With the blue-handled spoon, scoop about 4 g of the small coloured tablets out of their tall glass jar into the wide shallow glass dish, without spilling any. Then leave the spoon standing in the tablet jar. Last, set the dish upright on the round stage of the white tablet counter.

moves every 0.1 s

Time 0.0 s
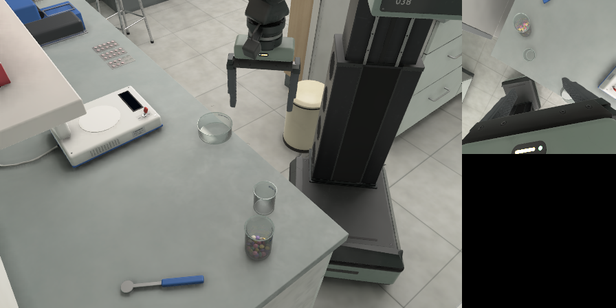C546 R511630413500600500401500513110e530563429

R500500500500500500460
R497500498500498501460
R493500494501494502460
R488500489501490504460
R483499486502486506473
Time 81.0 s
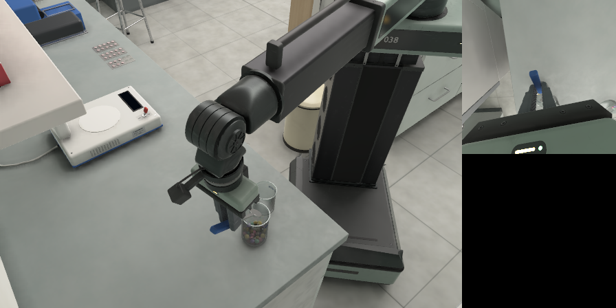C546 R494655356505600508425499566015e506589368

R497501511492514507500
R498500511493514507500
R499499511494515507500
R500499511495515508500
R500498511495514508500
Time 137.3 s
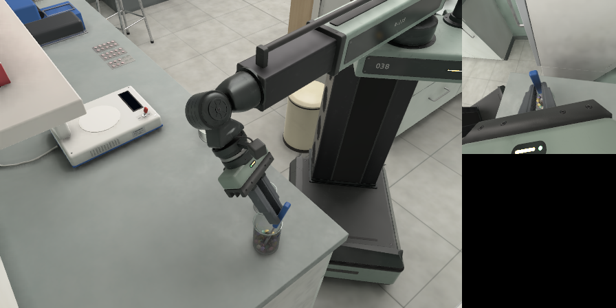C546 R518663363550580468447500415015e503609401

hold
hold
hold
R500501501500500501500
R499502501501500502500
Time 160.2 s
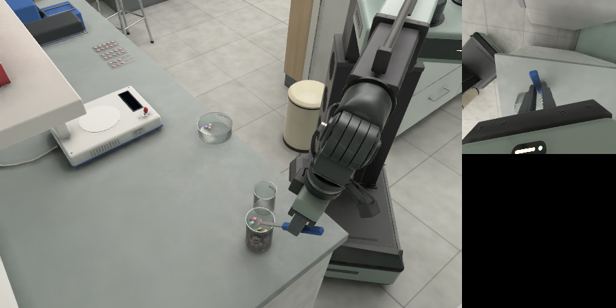C546 R526659355484598510447500415015e548594371

R509498500502499504500
R509496499503500505500
R506496498504500506500
R504496497503500505500
R503497498502500504500
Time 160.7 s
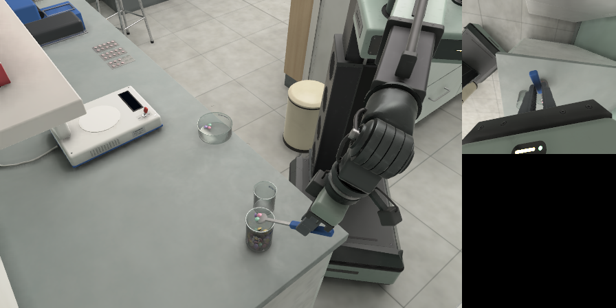C546 R530658354474595515448500415015e556594367

hold
hold
hold
R500498500
R500493500e500494499
R500489500e500490499
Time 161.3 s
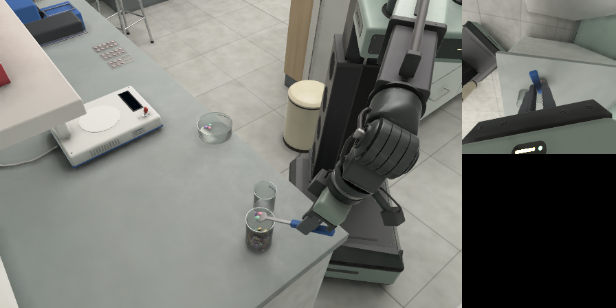C546 R530656354473595516448500415015e558592367

R500490500e500491499
hold
hold
hold
hold
R499500504500501500500
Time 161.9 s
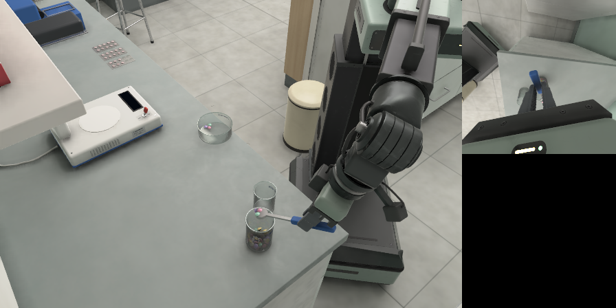C546 R530654354473595516448500415015e558590367

R497500508
R495500513501502500500
R494500517501502500500
R493500521500502500500
R491500525500503499500
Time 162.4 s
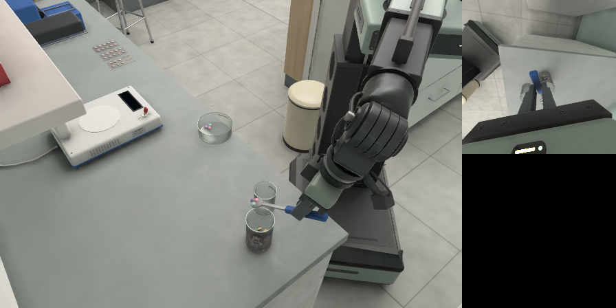C546 R528654361474595517445500416015e555590373

R489500530500504499500
R487500533500504500500
R487499535500504500500
R487500535500504500500
R487500535500504500500
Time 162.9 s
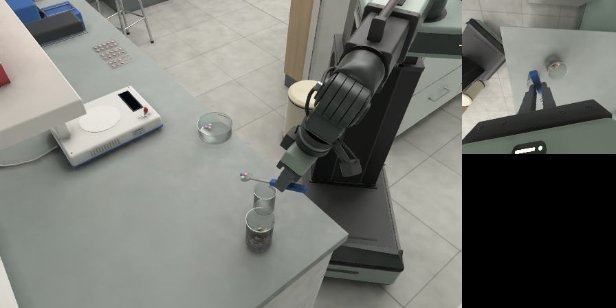C546 R520654380476596518439500421015e549590389

R487500535500505500500
R487499535500505499500
R487499534500504499500
R488500534500504500500
R488500535501504500500
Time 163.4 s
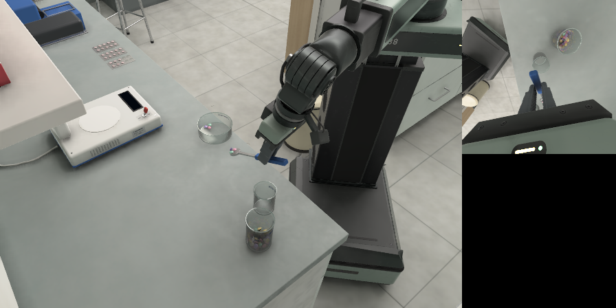C546 R514654397479596519433500426015e542590406

R487500535501504500500
R487500535500504500500
R487500534500504500500
R487500534500504500500
R487500534500504500500
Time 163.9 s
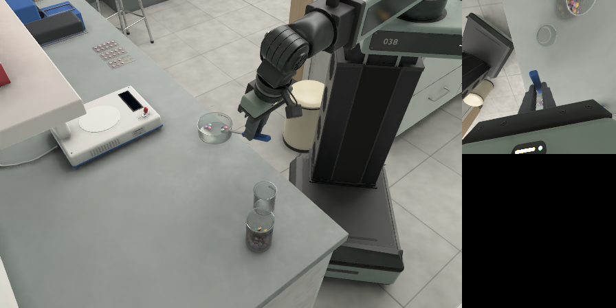C546 R506655418481596520427500432015e536590423

R487500534500504500500
R488500531500504500500
R490500527500503500500
R492499523501503500500
R494499518
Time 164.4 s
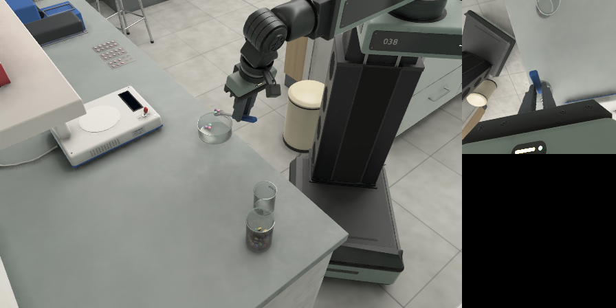C546 R499655434483596520423500437015e531590436

R495500513500502500500
R496500510
hold
hold
hold
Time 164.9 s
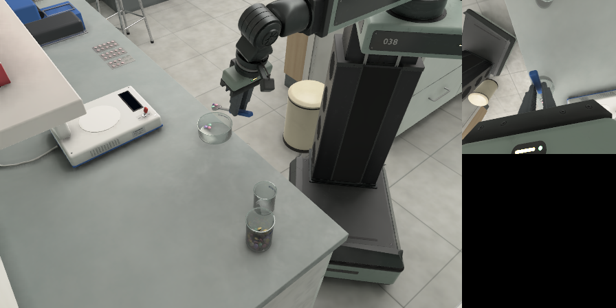C546 R498655439484596521422500438015e529590439

hold
R500500501
R500505500e500505500
R500512500e500512500
R500516500e500517500
R500515500e500515500
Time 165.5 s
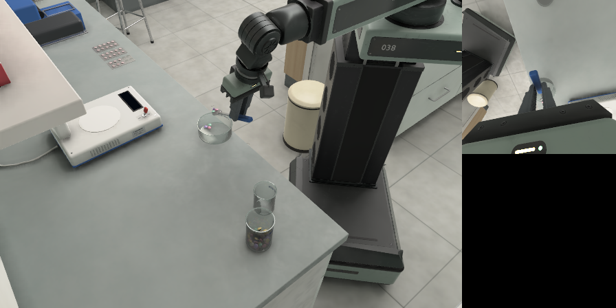C546 R498659439484596521422500438015e529594439

R500508500e500509500
R500502500
hold
hold
hold
R499502501498500498500
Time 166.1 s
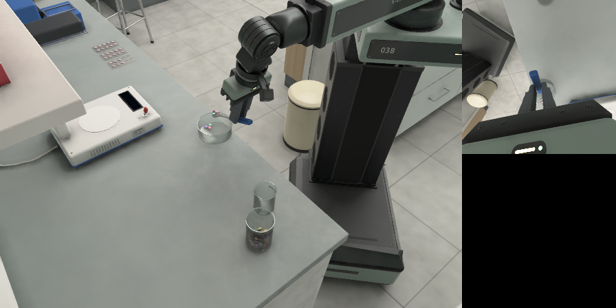C546 R498661439484597520422500438015e529596439

R498504502495500496500
R496505503492500494500
R496505504491500493500
R496504504490500492500
R496502505490500493500
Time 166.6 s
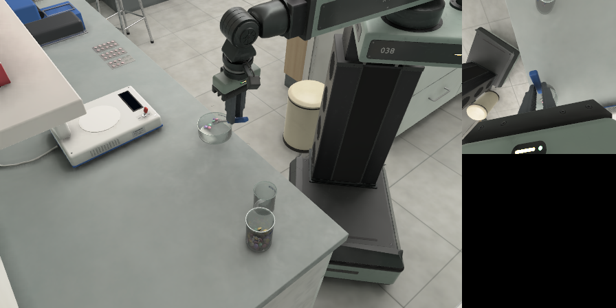C546 R496663440495600507422500438015e521597448

R496500506490500493500
R496499506491500493500
R496499504493500494500
R497499503495500496500
R498499502497500498500
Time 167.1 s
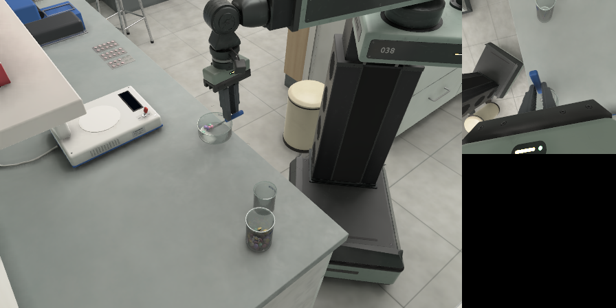C546 R494663443507599491422500438015e513596458

hold
R500500500
hold
hold
R502501497503500502500
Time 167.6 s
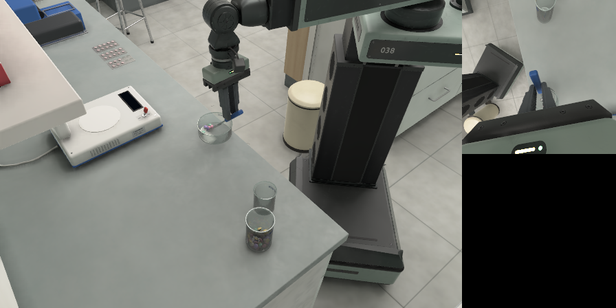C546 R494663443507599491422500438015e512596459

R504502494507500505500
R506501490511500508500
R507499489513500510500
R507496488514500511500
R508494487515500512500
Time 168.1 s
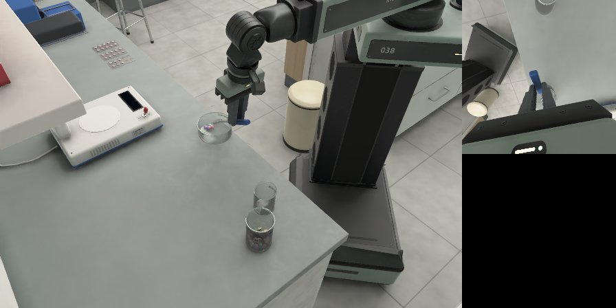C546 R497663438492599511422500438015e524596444

R509491483514498511500
R512489477512496510500
R516489467510494509500
R521491458508491507500
R523495454504489504500
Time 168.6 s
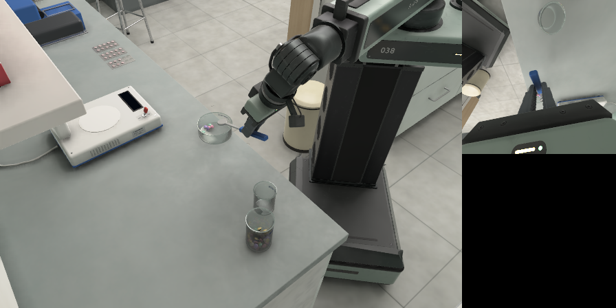C546 R506657420470590530430500429015e541596421

R523499453501488501500
R522501452500487499500
R522501451500487499500
R523501451499487500500
R523501451499487500500
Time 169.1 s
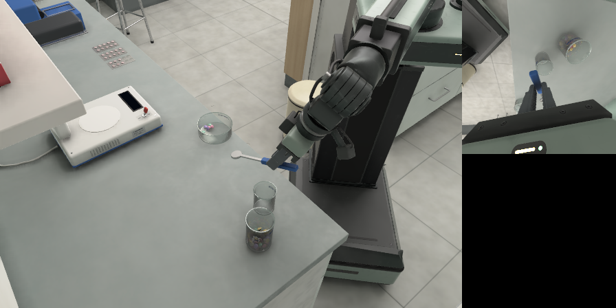C546 R518657396463590524446500416015e556596401

R522501451499487500500
R521501451499487500500
R521500450500487500500
R521500452500487500500
R517501460499489500500
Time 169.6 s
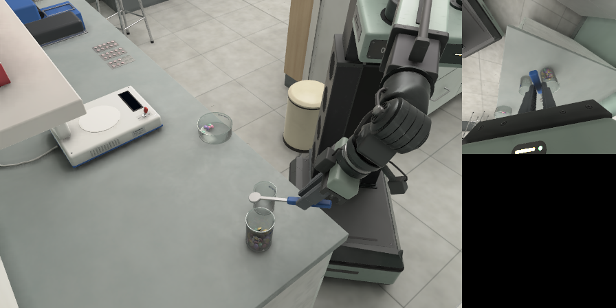C546 R531657367458590513471500404015e568596382

R511501472499492499500
R505501486
R501500496500498500500
hold
hold
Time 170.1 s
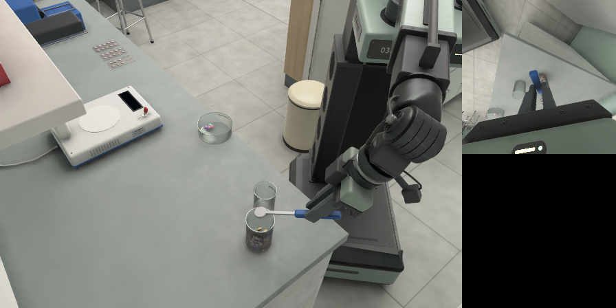C546 R533657361457590511476500403015e571596378

hold
R500500500
R499502500499501498500
R497506501498501494500
R495510501497500490500
R494511502496500487500
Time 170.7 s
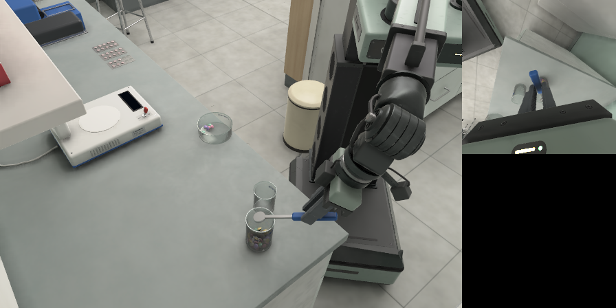C546 R532659362465593509476500403015e565596379

R492511502496500485500
R491509502496500485500
R490507502496500485500
R489504503496500485500
R489502503496500485500
